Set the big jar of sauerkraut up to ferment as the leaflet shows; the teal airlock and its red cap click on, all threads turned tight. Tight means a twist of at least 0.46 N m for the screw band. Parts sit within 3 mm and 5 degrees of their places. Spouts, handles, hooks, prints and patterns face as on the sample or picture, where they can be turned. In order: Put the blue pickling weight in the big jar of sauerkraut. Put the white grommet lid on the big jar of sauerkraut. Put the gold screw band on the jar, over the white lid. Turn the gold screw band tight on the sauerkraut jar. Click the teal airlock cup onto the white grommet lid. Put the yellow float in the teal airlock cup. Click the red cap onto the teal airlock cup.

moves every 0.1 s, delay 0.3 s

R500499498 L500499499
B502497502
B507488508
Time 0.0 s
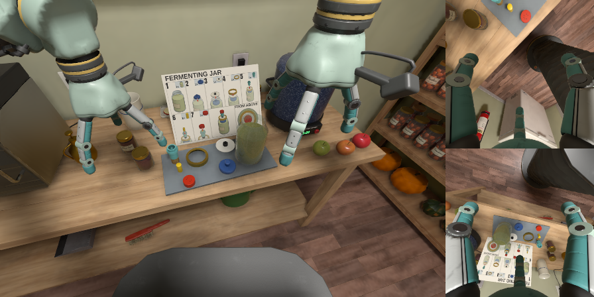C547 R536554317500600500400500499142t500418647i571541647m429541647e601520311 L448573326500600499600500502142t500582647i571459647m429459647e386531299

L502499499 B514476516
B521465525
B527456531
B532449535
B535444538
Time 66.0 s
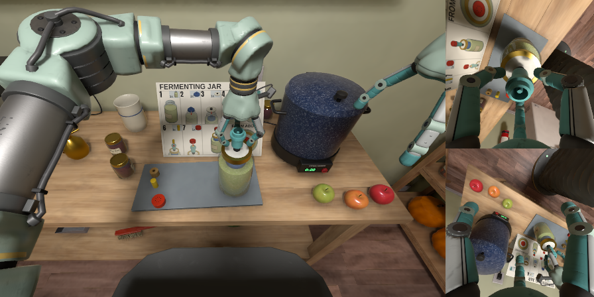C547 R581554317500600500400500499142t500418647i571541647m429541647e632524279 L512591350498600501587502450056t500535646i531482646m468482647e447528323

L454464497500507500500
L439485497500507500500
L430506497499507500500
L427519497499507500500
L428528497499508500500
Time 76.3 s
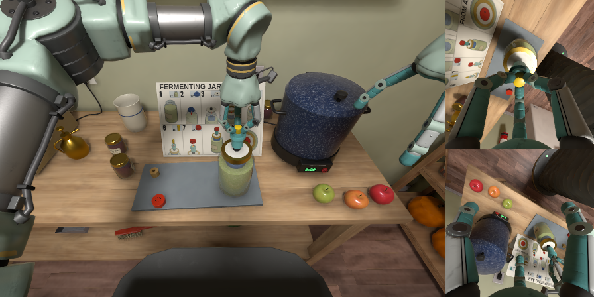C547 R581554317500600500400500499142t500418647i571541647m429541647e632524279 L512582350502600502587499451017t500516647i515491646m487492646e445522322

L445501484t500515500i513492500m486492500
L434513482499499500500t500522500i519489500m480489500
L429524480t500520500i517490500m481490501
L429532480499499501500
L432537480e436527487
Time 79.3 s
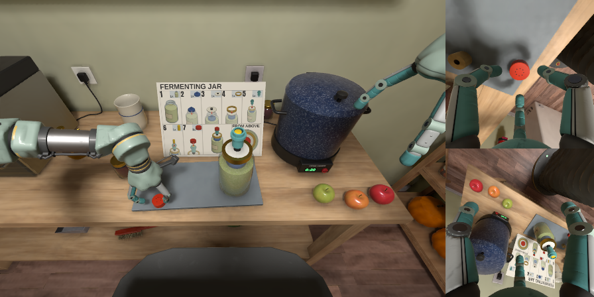C547 R581554317500600500400500499142t500418647i571541647m429541647e633524279 L447639331500600500588500453067t500542647i536479646m464479647e386556303

Lt500495500i496503500m505503500
L500506499t500495500i496503500m505503500
Lt500495500i496503500m505503500
Lt500495500i496502500m505503500
Lt500495500i496502500m505503500
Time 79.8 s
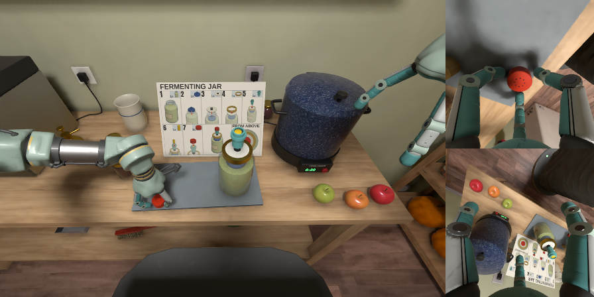C547 R581554317500600500400500499142t500418647i571541647m429541647e633524279 L447648331500600500588500453053t500534647i531482646m471483647e388561304

Lt500495500i496502500m505503500
Lt500499500i496502500m501501499
Lt500493497i492504497m509506496
Lt500479491i476514488m525515486
Lt500468483i464521476m538522473
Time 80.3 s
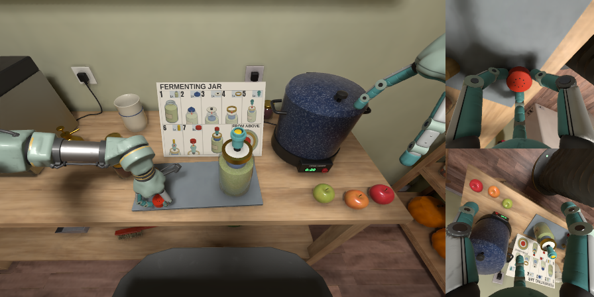C547 R581554317500600500400500499142t500418647i571541647m429541647e633524279 L447648332500600500588500453041t500528647i526485647m477486648e388562304

Lt500473486i468519480m533520477
Lt500475488i471517483m530519481
Lm530519480
L500499499
hold
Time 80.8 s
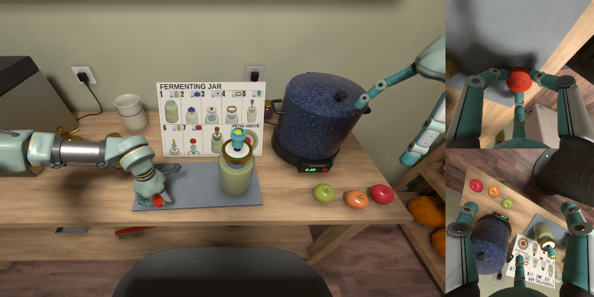C547 R581554317500600500400500499142t500418647i571541647m429541647e633524279 L447648332500600500588500453037t500526646i524486646m479487646e388562304

hold
L500491499
L500481499
L503465500
L506452501
L513441502500501500500
L520433504
L528431506
L534431508
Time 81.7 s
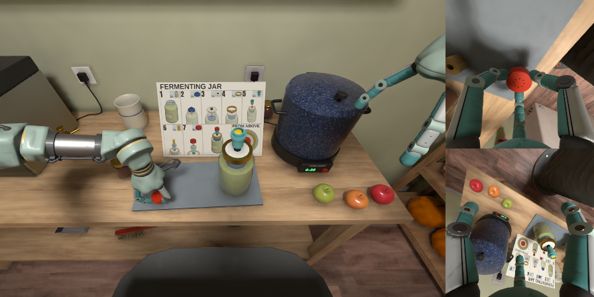C547 R581554317500600500400500499142t500418647i571541647m429541647e633524279 L448641332500600500588500453037t500526646i524486646m479486646e388557304

L539434509
L543436511
L547439511
L550441512
L553444513
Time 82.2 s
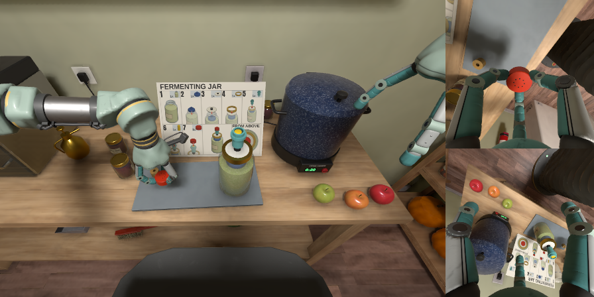C547 R581554317500600500400500499142t500418647i571541647m429541647e633524279 L458616335500600500588500452037t500526646i524486646m479486646e394543309

L556447514i470518482m529520480
L558450514
L560452515500501500500
L562456515
L563460516
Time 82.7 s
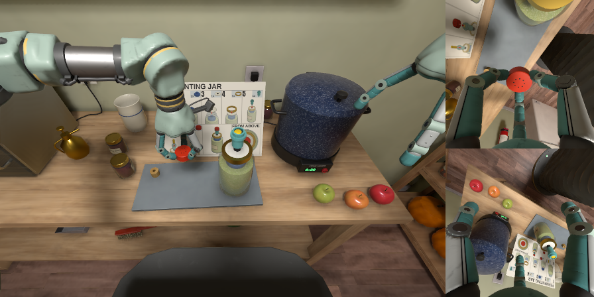C547 R581554317500600500400500499142t500418647i571541647m429541647e632524279 L476594340500600500588500452037t500526646i524486646m479487646e411529316

L561468515
L556478513
L544491511
L531503507
L517509504
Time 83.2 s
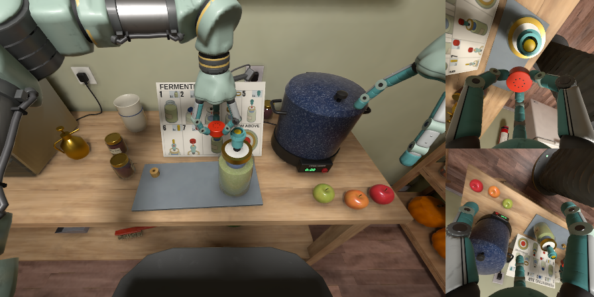C547 R581554317500600500400500499142t500418647i571541647m429541647e632524279 L500578347500600499588500452037t500526646i524486646m478487646e435519319

L507510501
hold
hold
hold
hold
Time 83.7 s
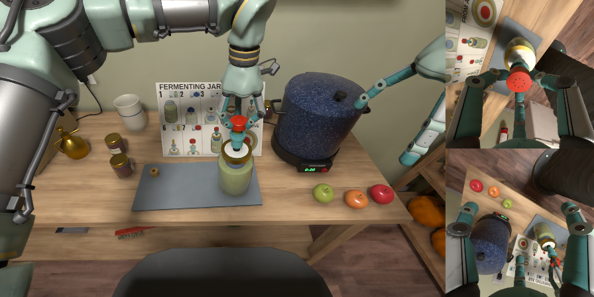C547 R580554317500600500400500499142t500418647i571541647m429541647e632524279 L512578350500600499588500452037t500526646i524486646m478487646e448520321

L499502497
L498504497
L497508497
L497510497
L497510497
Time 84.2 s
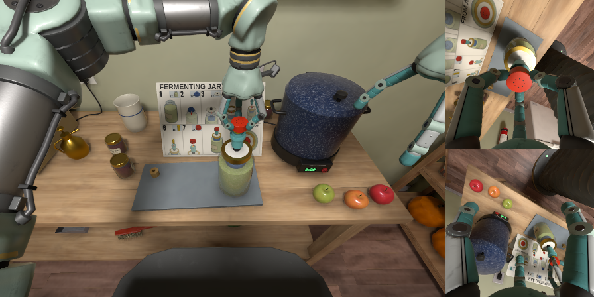C547 R581554317500600500400500498142t500418647i571541647m429541647e632524279 L512579350500600500588500452037t500526646i524486646m478487646e448520321

L498507498
hold
Li471518482m529520481
L499500499
hold
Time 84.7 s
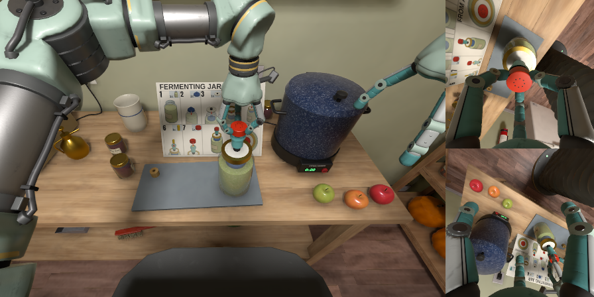C547 R581554317500600500400500499142t500418647i571541647m429541647e632524279 L512583349500600500588500452037t500526646i524486646m478487646e447522322

hold
hold
hold
L498499498
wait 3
L499501498
L499503498
L499508498
L499512498
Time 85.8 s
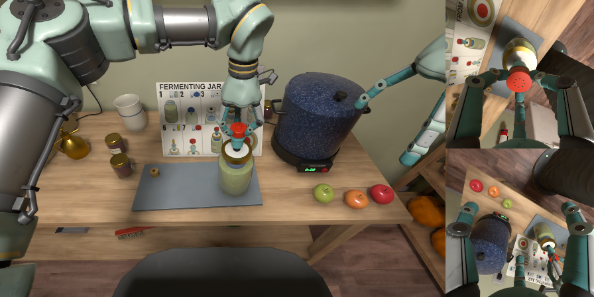C547 R581554317500600500400500499142t500418647i571541647m429541647e632524279 L512583350500600500588500452037t500526646i524486646m478487646e447523322

L499514498t500474487i469520480m532520479
L498517499t500471485i466522476m535522475
L498518499t500468482i462522473m539523470
Lt500466480i461523471m540524467
L499517499m540524468
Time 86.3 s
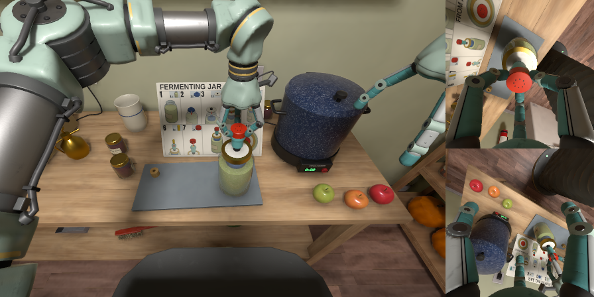C547 R581554317500600500400500498142t500418647i571541647m429541647e632524280 L512585350500600500588500452037t500526646i524486645m478487646e447524323

Lt500467481
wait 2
L498513499
L498509499
L498505499
L498500499
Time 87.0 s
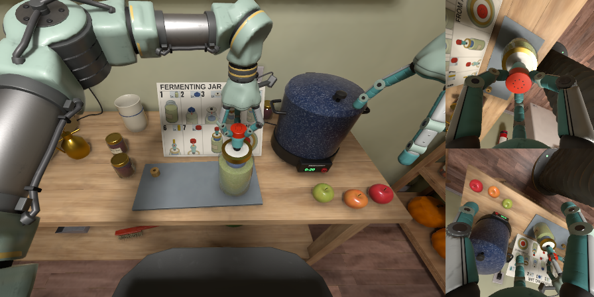C547 R581554318500600500400500499142t500418647i571541647m429541647e632524281 L512585351501600501588500452037t500525645i524485645m479486645e447524324

L498498499
L499497499
L499497498
hold
hold
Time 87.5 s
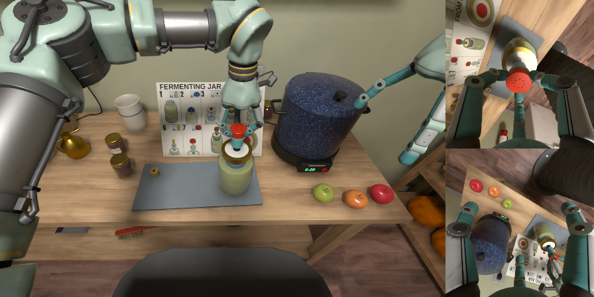C547 R581554317500600500400500499142t500418647i571541647m429541647e632524280 L512585350500600500588500452037t500526645i524485645m479486646e447524322

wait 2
Lt500482492i478513489m523514487
Lt500501500i499500500m501500500
L498492499t500501500i501499500m499499500
L498484498t500502500i502499500m498499500
L495472497t500503500i502499500m498499500
L489463494t500508500i507497500m491496500
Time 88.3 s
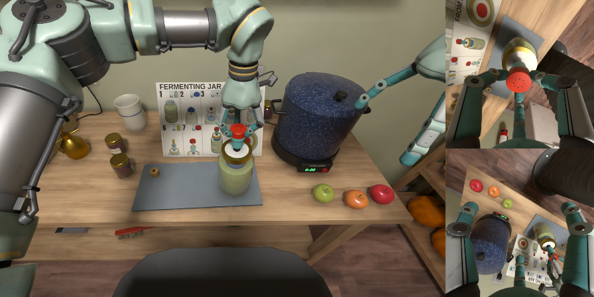C547 R581554317500600500400500499142t500418647i571541647m429541647e632524279 L512584349500600500588500452040t500527646i525485646m478485646e447523322

L476462487t500517501i514492501m484492500
L463467481t500519501i516492501m482491500
L456477477
L454485477
L460492479
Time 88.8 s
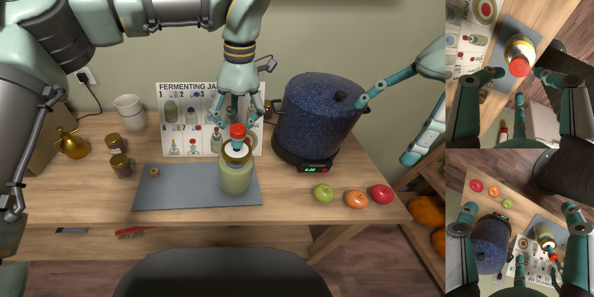C547 R580554317500600500400500499142t500418647i571541647m429541647e632524279 L508574348500600500588500452063t500540646i535480646m467480647e444517320

L469496483500500500500t500501500m498499500
L479498488
L487499492
L492499495
hold
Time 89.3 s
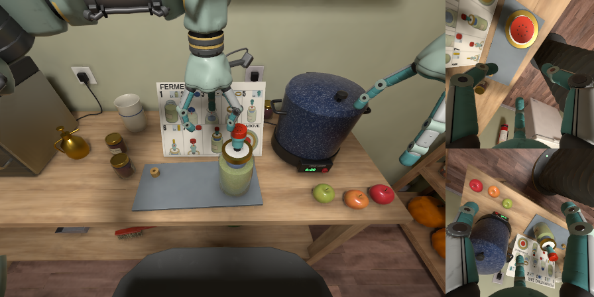C547 R581554317500600500400500498142t500418647i571541647m429541647e632524279 L494569340500600500588500452084t500550647i543475647m457475646e429513315

hold
hold
hold
hold
hold
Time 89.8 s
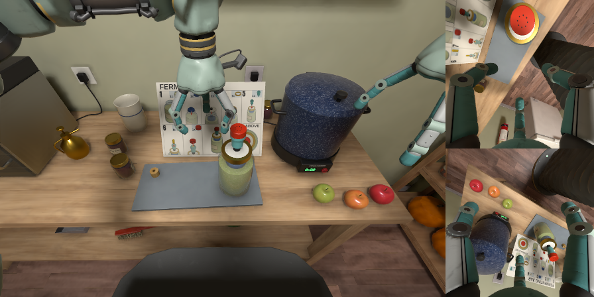C547 R581554317500600500400500499142t500418647i571541647m429541647e632524279 L491569339500600500587500452084t500550647i543475647m456475646e425513314

hold
hold
hold
hold
hold
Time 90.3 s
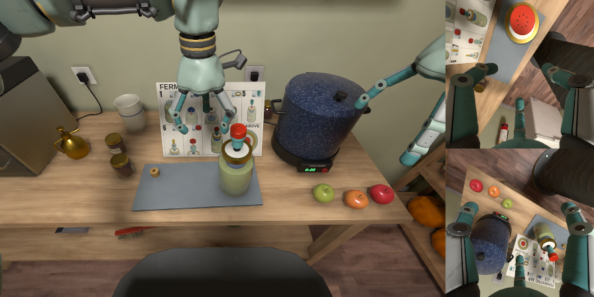C547 R581554317500600500400500498142t500418647i571541647m429541647e632524279 L491569339500600500587500452084t500550647i543475647m456475646e425513314

hold
hold
hold
hold
hold
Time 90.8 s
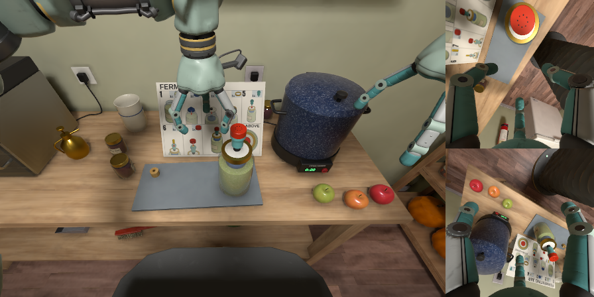C547 R581554317500600500400500499142t500418647i571541647m429541647e632524279 L491569339500600500587500452084t500550647i543475647m456475646e425513314

done
